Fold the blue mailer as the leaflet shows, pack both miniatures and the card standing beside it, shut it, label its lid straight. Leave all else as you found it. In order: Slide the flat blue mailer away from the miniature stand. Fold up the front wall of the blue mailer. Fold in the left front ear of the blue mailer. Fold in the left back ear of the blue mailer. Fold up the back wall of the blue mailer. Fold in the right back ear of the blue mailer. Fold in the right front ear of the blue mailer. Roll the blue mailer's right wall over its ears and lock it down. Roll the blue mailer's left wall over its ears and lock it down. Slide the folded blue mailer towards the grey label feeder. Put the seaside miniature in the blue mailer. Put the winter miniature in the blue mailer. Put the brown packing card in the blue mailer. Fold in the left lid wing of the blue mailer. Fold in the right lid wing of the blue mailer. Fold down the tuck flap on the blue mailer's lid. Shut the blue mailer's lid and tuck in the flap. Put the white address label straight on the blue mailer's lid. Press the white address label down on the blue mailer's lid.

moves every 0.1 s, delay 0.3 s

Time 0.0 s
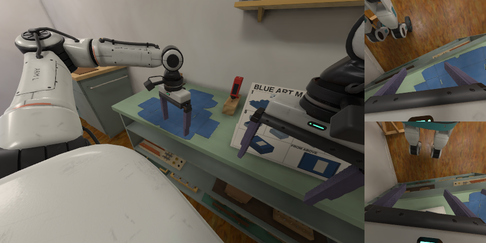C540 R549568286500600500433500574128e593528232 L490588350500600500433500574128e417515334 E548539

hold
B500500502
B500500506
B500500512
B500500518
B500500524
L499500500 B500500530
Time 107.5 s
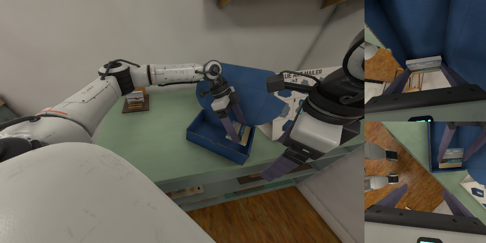C543 R561574295509599510568486572120e604522233 L557591335552579468552500586101e448539341 E539542

hold
L500516500
L500532500
L499538500
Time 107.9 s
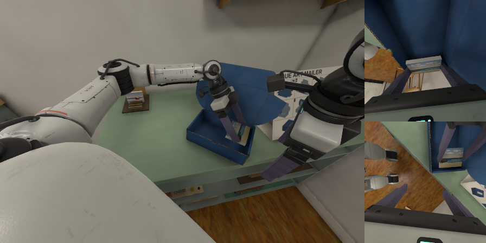C543 R561574295509599510568486572120e604522233 L557591335553579468552500586101e448539341 E539542

L499536500500499500500
L500528500
L500519500501500500514
L500510500
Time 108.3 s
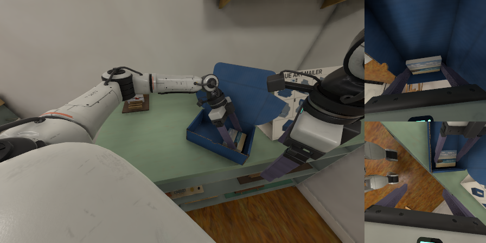C543 R561574295509599510568486572120e604522233 L557605335552579468552500586101e448544341 E539542

hold
hold
hold
hold
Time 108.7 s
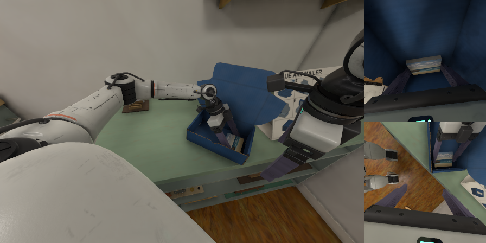C543 R561574295510599510568486572120e604522233 L557611335553579469551500586101e449548341 E539542

L499496500
L494475503
L488451506
L481442507504500501500
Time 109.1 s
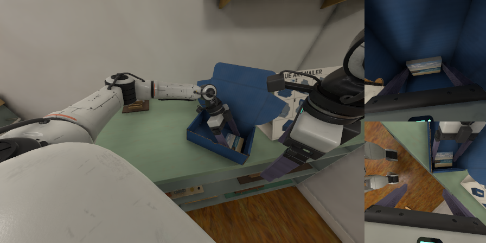C543 R561574295509599510568486572120e604522233 L557612335553579469551500586115e449548340 E539542

L475445509508501503500
L465455514513503506500
L456464521518505508505
L449473527518505509500
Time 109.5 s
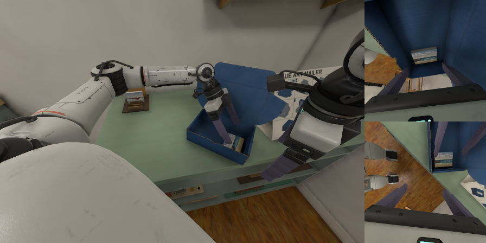C543 R561574295509599510568486572120e604522233 L550591338552581472551496586115e443540341 E539542

L446481531517506510500
L445487534516506511500e475488492
L445490535514506511504e475490491
L445493536513506511500
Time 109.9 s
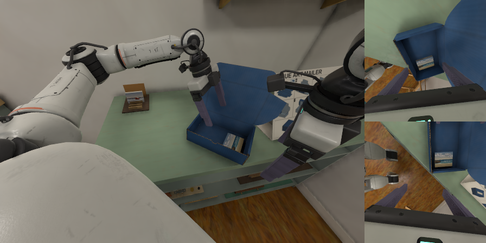C543 R561574295509599510568486572120e604522233 L530576347541591491558481579120e432529339 E539542

L445495537513506511500
L444497537513506511500
L444497537513506511504
L445498537512506511500
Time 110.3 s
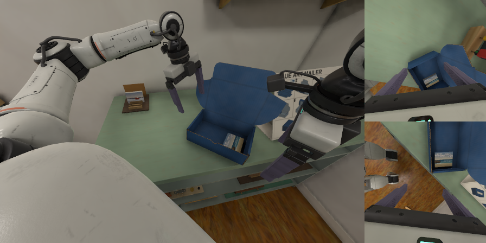C543 R561574295509599510568486572120e604522233 L506572363526596509568475569124e420526335 E539542

L445500538512506511500
L445501538513506511500
L446502537513506512500
L446503537512506512500
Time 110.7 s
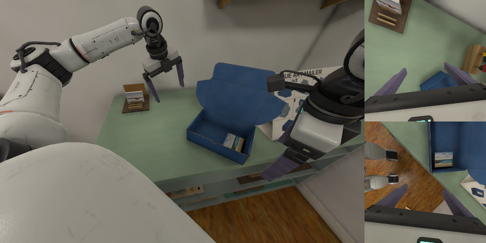C543 R561574295509599510568486572120e604522233 L481571379513596525578475557128e410528330 E539542

L446505538512507512500
L446507537513507512500
L447509536514507512500
L449515536515507513500
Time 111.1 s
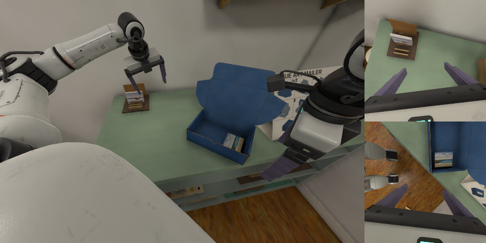C543 R561574295509599510568486572120e604522233 L457572395500591542587479544128e400532324 E539542

L452522534515508513500
L459532529515509514500
L468538523515508513500
Re500500501 L484526512510505508500e492506490
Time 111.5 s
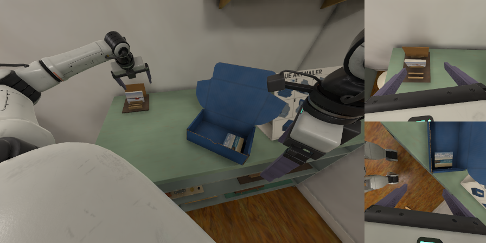C543 R561574295509599510568486572120e604522233 L433577411489579561595489531128e392536317 E539542

L496509503
L501500500501501500500
hold
hold
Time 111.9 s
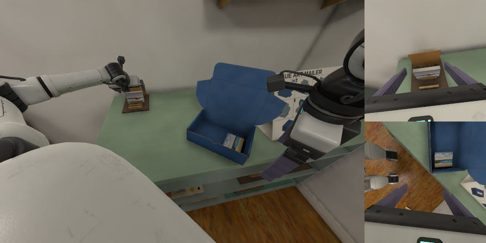C543 R561574295509599510568486572120e604522233 L422589419485565574598500520128e386539310 E539542

L501518500
L501535500499499500500
L500535501
L500526500
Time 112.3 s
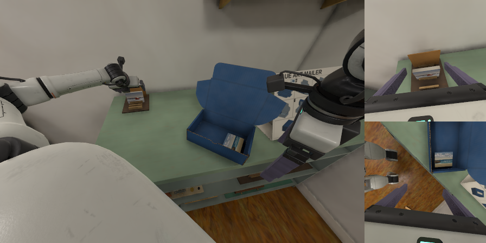C543 R561574295509599510568486572120e604522233 L422590419485565574598500520128e386540310 E539542

L499515499
hold
hold
L501500500500500500466
